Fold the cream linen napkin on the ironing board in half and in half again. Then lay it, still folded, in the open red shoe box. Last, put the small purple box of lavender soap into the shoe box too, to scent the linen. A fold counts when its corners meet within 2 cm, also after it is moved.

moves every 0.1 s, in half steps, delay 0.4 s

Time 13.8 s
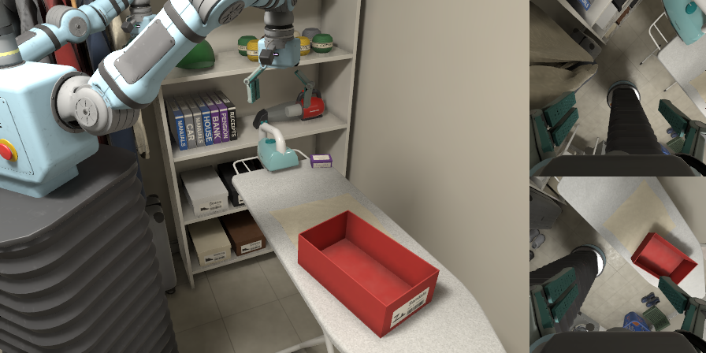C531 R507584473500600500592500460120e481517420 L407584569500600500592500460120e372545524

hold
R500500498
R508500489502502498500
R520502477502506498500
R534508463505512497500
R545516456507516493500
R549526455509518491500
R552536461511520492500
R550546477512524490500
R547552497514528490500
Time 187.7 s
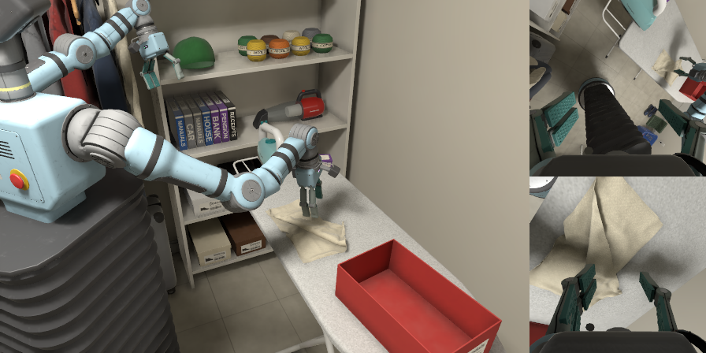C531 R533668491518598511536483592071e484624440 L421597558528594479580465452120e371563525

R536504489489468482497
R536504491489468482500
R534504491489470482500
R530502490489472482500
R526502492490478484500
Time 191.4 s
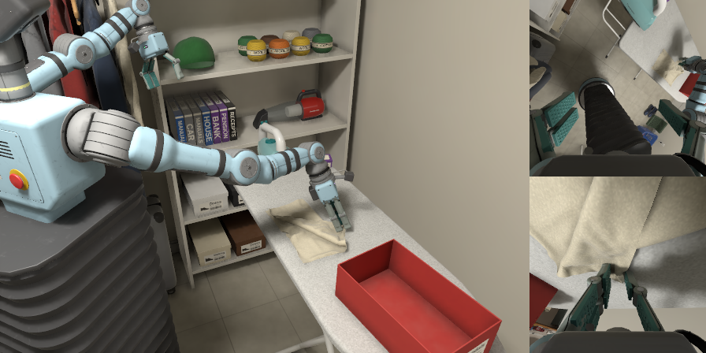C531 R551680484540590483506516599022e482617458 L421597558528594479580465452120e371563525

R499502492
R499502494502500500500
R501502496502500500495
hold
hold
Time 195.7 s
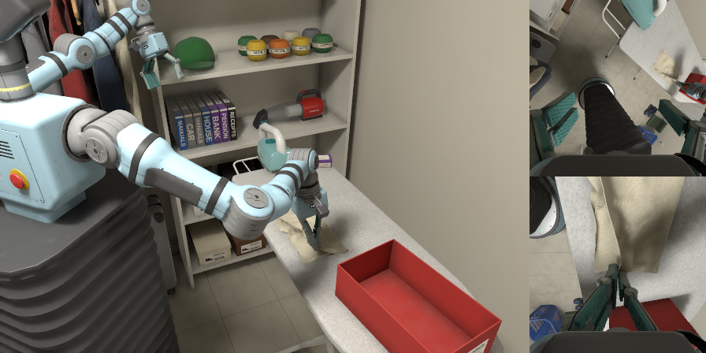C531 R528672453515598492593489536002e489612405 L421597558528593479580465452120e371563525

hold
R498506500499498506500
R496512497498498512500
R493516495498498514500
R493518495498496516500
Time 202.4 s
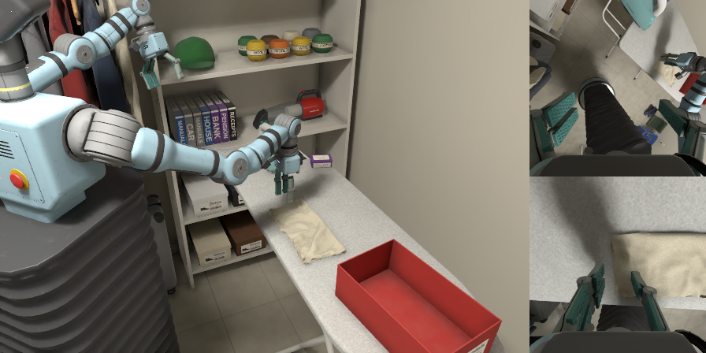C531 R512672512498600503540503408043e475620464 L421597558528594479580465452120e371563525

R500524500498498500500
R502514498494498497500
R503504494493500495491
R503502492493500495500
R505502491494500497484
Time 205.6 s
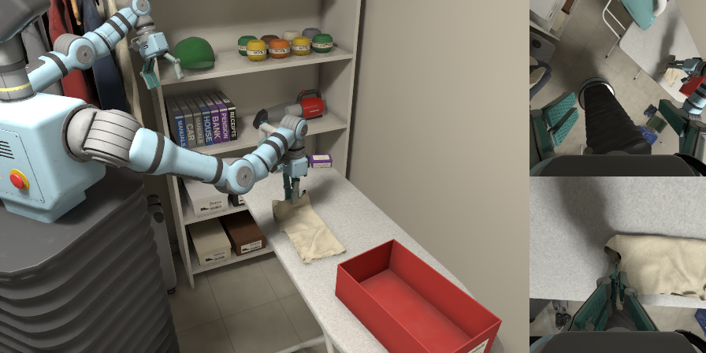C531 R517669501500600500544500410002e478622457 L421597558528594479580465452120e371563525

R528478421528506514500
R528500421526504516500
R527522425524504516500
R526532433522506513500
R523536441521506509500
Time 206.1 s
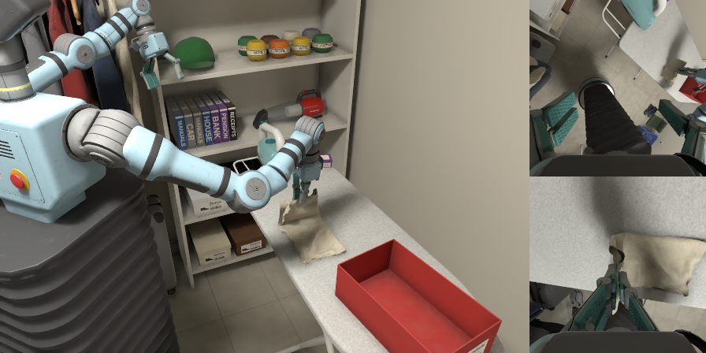C531 R523660486493598519539521410002e489619431 L421597558528593479580465452120e371563525

R522538445519506507500
R520538450519506505500
R514530464518504505500
R507520477512502502500
R504510488
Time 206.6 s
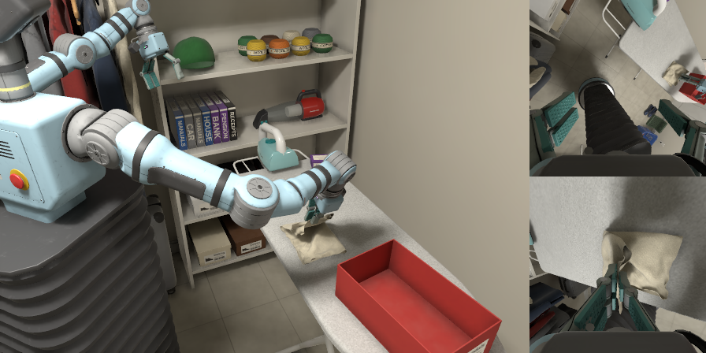C531 R530666468482589542531545416002e492608408 L421597558528593479580465452120e371563525

hold
R498500500500500500500
hold
hold
R491492493
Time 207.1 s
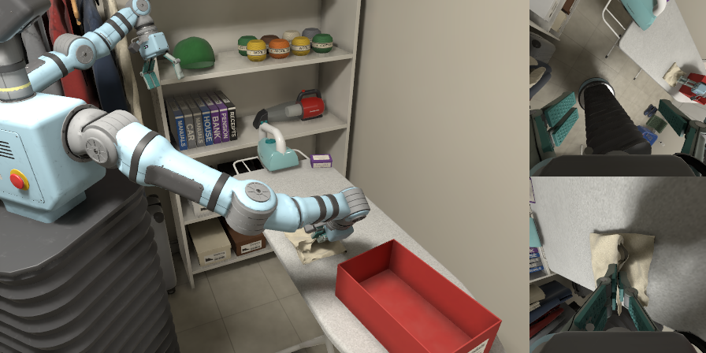C531 R534673459481582554527557423002e491609406 L421597558528594479580465452120e371563525

R480488485
R475494480
R477500480
R484502487
hold
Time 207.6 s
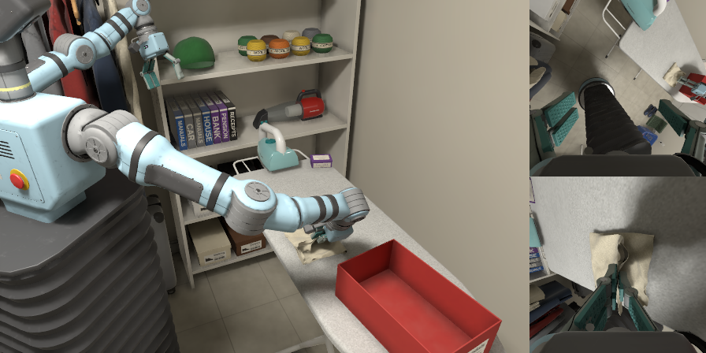C531 R533672459481582554527557422002e491608404 L421597558528594479580465452120e371563525

R498500500500500500500
hold
hold
hold
R505512497498498498500
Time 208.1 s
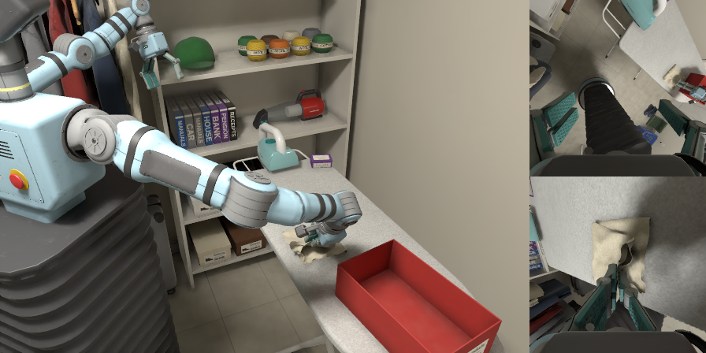C531 R529672455481582554527557422002e491599398 L421597558528594479580465452120e371563525

R513524494495496495500
R519528497491496493500
R522524501489496492500
R524518504489496494500
R521516505489496494500
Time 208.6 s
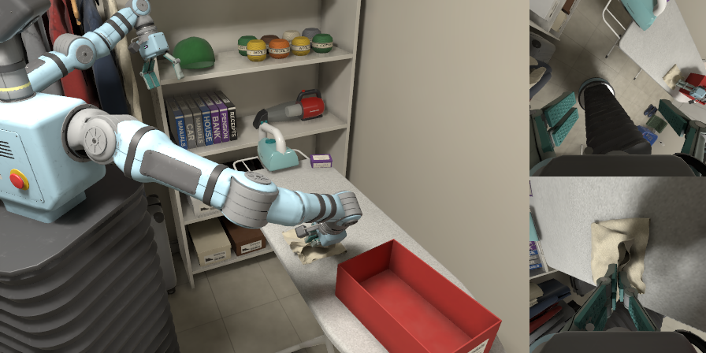C531 R529673454481582553528557422002e491601398 L421597558528594479580465452120e371563525

hold
R506502501496500497500
hold
hold
R498500500492500497500
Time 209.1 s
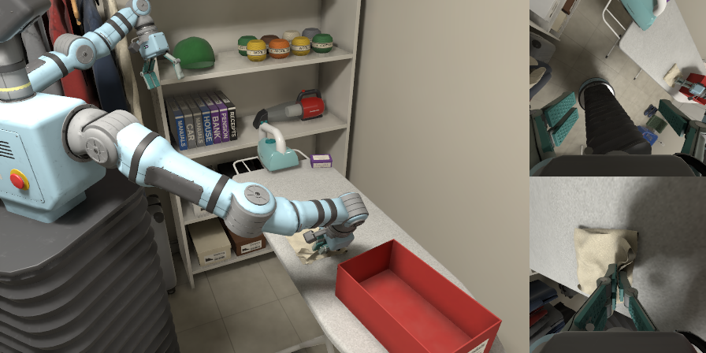C531 R534679455483587546534549419002e490612407 L421597558528594479580465452120e371563525

R498500502484500496500
R495500503477500493500
R495500503471500490500
R495498503467500489500
R495498503468502487500
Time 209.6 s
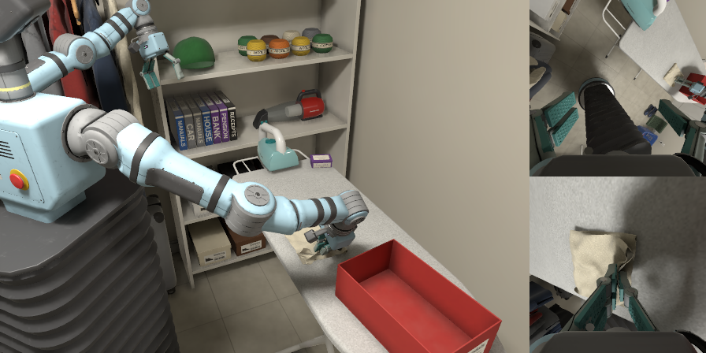C531 R535679455484589542535545418002e490612408 L421597558528594479580465452120e371563525

R497500504470502487500
R497502504471502490500
R498500502479500493500
R498500502486500496528
hold
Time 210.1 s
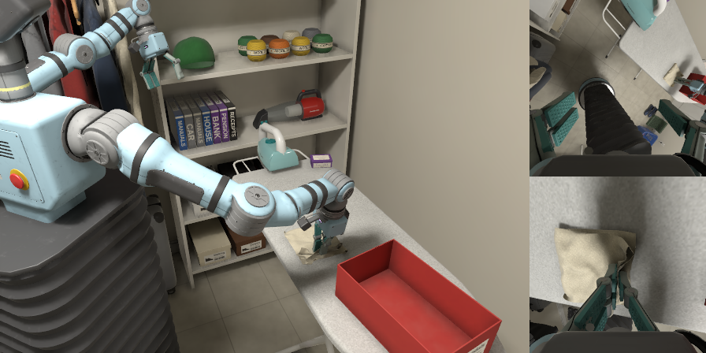C531 R534679455494598517537518409002e490614410 L421597558528594479580465452120e371563525

R498498500498500500500
hold
hold
R500500500
R500496500
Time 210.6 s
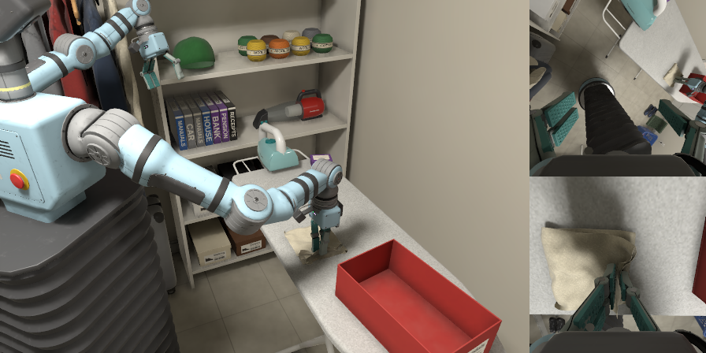C531 R534679456500600500537500407013e489618416 L421597558528594479580465452120e371563525

R500478500
R495458503500500500490
R477454517
R457464528500500500485
R455478530
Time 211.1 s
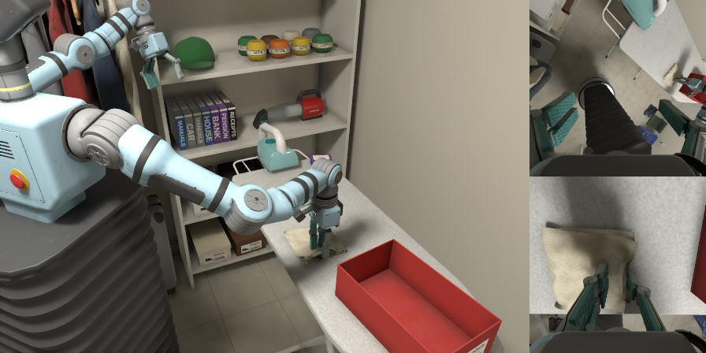C531 R534678456500600500537500407030e489618416 L421597558528594479580465452120e371563525

R464492523500500502491
R468508513500504502500
R471522506502508502492
R478534499502508502500
R489540494
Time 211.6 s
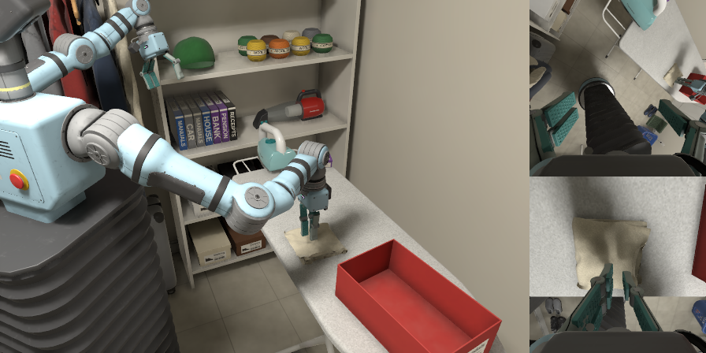C531 R526669461501600500537499407013e490616413 L421597558528594479580465452120e371563525

R498538490
R500530484
R506516475
R509504467
R507498465
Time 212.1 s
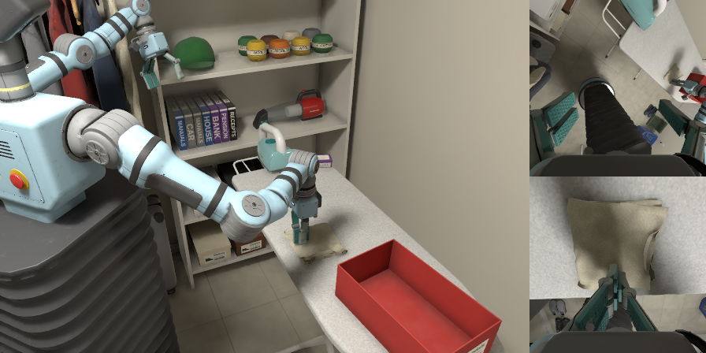C531 R521677462500600500533500405000e487619412 L421597558528594479580465452120e371563525

R507498465
R510498463
R509498465498502500500
R507490469496502501500
R506482475493500503500
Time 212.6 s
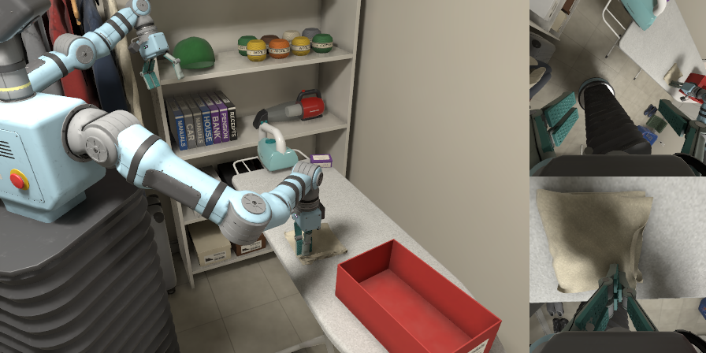C531 R522680455500600500533500405000e488616406 L421597558528593479580465452120e371563525

R504472484489500504500
R503466494487500504511
R504474503491498503500
R505484509496498501532
R508488513498498502500
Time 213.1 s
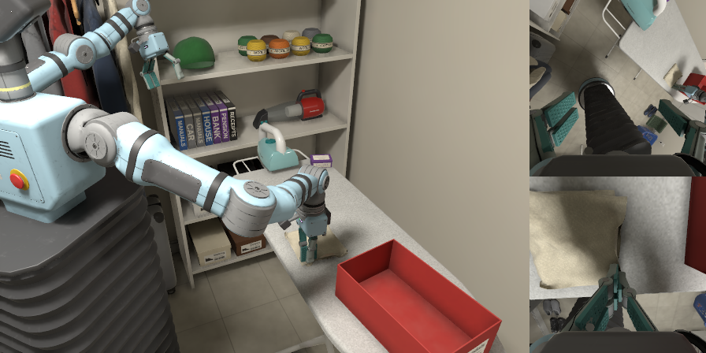C531 R525678446499600497532497405000e490606401 L421597558528594479580465452120e371563525

R513484518500496502530
R515482522
R513484522500496500534
R513484520
R512486516500498498517
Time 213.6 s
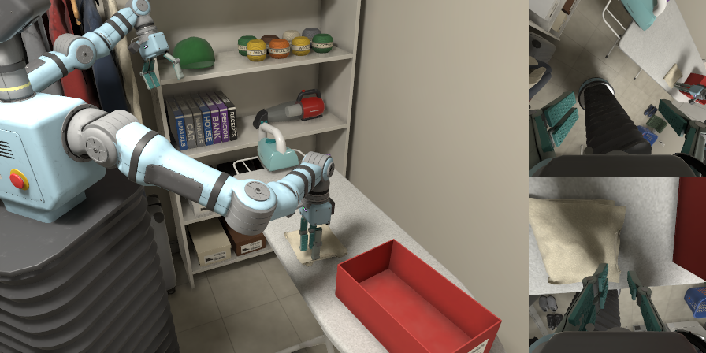C531 R526672448496600492534493406034e491609405 L421597558528594479580465452120e371563525

R508488511500498498500
R505492509
R503496505
hold
hold
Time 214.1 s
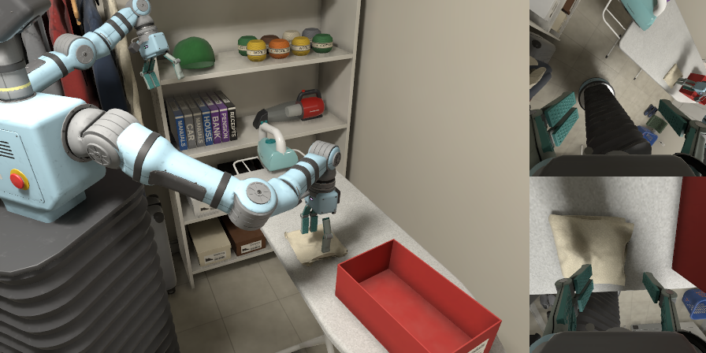C531 R530668453496600492536494407080e491613413 L421597558528594479580465452120e371563525

R501508496502500498490
R501516492504500499472
R500524488507502497500
R502528486507502495476
R502530486509502495500
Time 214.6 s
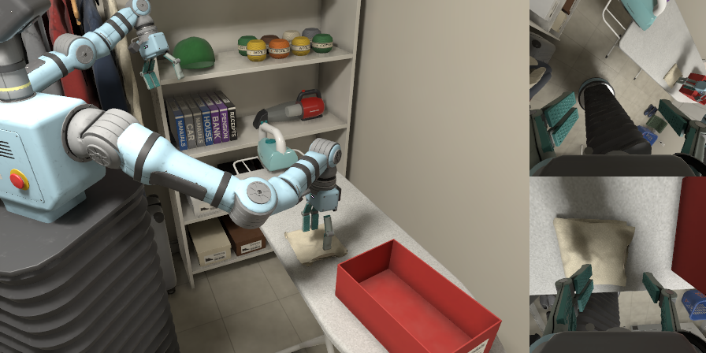C531 R531667454497600492537494407080e491613415 L421597558528594479580465452120e371563525

R502528488509502497494
R501524494
R501522496
R500522500
R498522500502500500500
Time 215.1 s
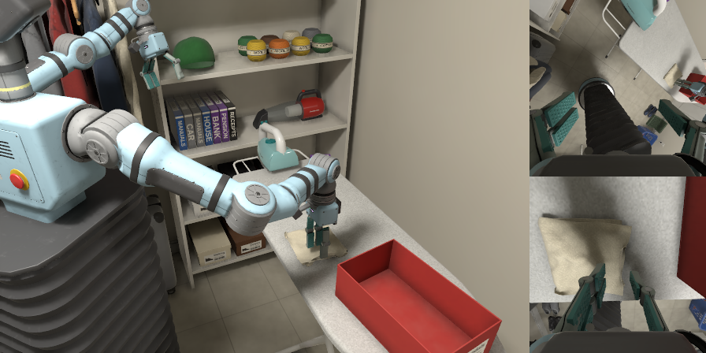C531 R531674450500600498535499406038e490612408 L421597558528593479580465452120e371563525

R498516502510500501500
R497508504518500505492
R497500506514500504500
R497502510510500503485
R499502510
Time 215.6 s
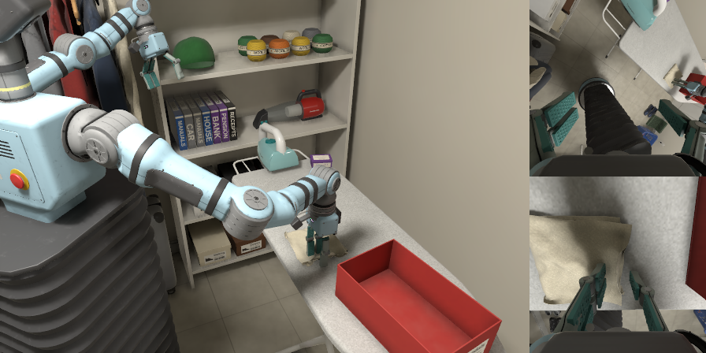C531 R531681450499600501535502406038e489614408 L421597559528594479580465452120e371563525

R497502510504500503491
R496502512
R497502510500500500492
R497504510498500500493
R497504510494500497500
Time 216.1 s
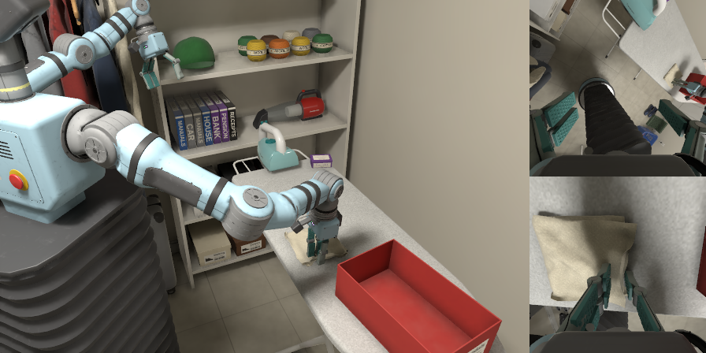C531 R531681451496599510535511407020e489612405 L421597558528594479580465452120e371563525

R497504506492500497495
R497506504492500497500
R500506502
hold
R500504502
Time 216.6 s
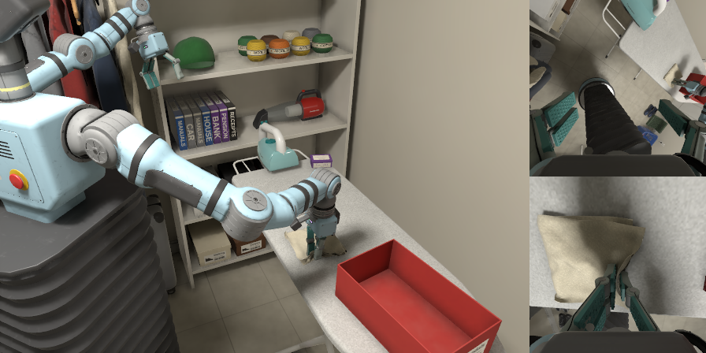C531 R530681454497600508535509407005e489615408 L421597558528594479580465452120e371563525

R500502502
R499490504
R497476508
R495466509
R495462509502500500500
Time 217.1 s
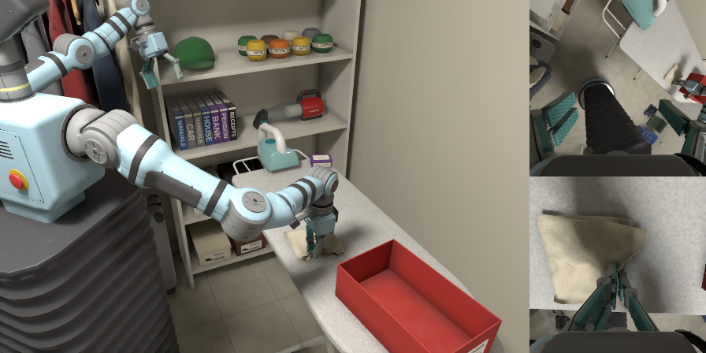C531 R530681454498600506535506406002e489616409 L421597558528594479580465452120e371563525

R495468507
R497474506
R499484504
hold
hold
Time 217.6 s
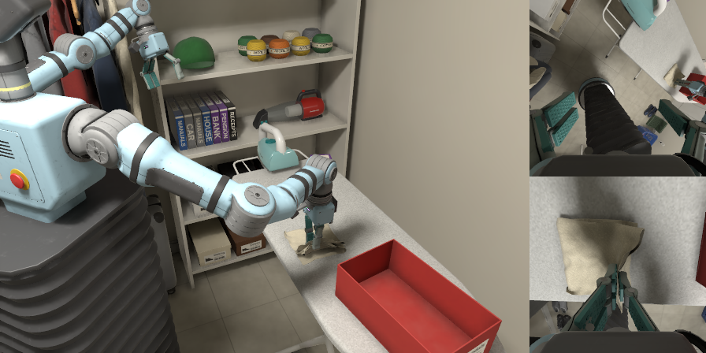C531 R529674456498600506535506407002e490612408 L421597558528594479580465452120e371563525

hold
R498516500494500497500
R498532502490500497500
R500534502490500497500
R500530500492500497500
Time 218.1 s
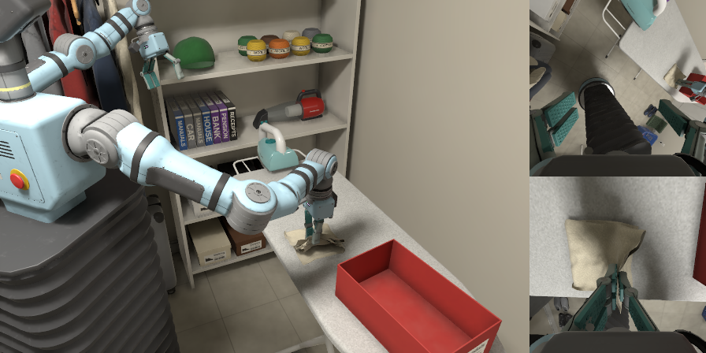C531 R529671457498600506535507407002e491611408 L421597558528594479580465452120e371563525

R500526500
R500524498
R500514498
hold
hold
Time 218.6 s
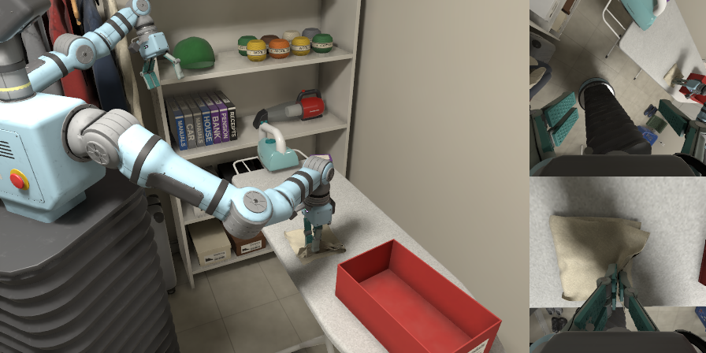C531 R529678457499600500535500406002e488618412 L421597558528594479580465452120e371563525

hold
R496494497
R494488497
R494494497
R496502497500500500514
R499504492
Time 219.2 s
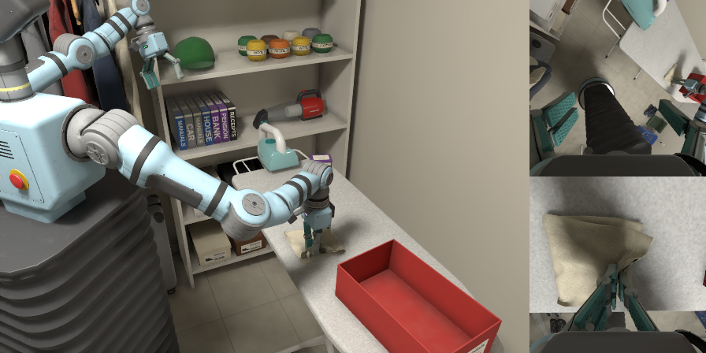C531 R529681457500600500535500406002e488619413 L421597558528594479580465452120e371563525

R504500486500500500528
R506496485
R504492484500500502507
R502472488499500506500
R499452494497498510509
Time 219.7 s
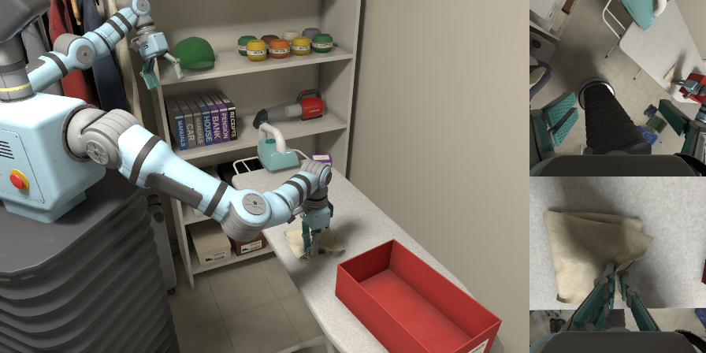C531 R528680456500600500535500406008e488618411 L421597558528594479580465452120e371563525

R499458494497486508500
R497476493497472506510
R495488493497464504500
R495494491499462504509
R495496491499462504500
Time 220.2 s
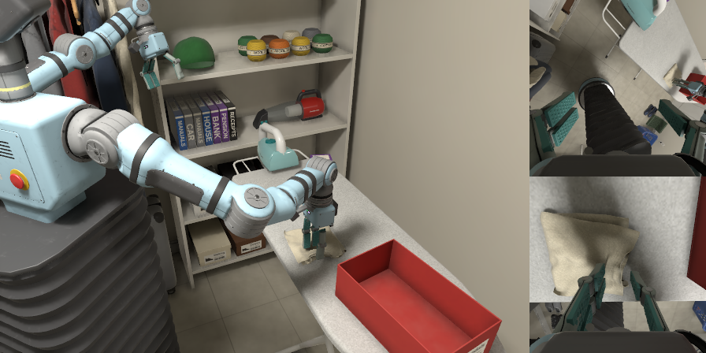C531 R529676453498600499535500406041e490613409 L421597558528594479580465452120e371563525

R497496491500464502510
R495496491500464502500
R496496489499462504510
R496496489499462504500
R495496491499464504509
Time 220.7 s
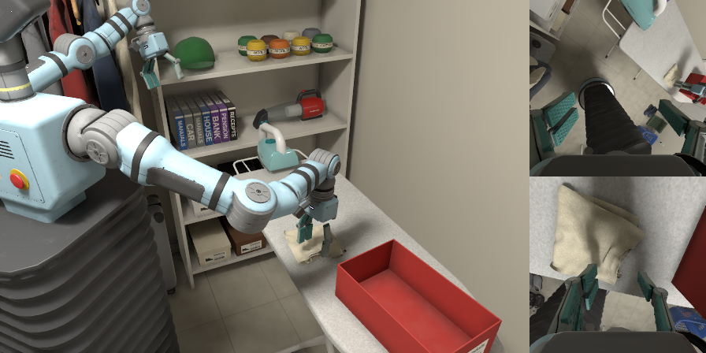C531 R528671450494600496563501422065e491611408 L421597558528594479580465452120e371563525

R495496491499464504500
R496498489499466504506
R495498491499470504500
R495498493499474504500
R497498495500482502500
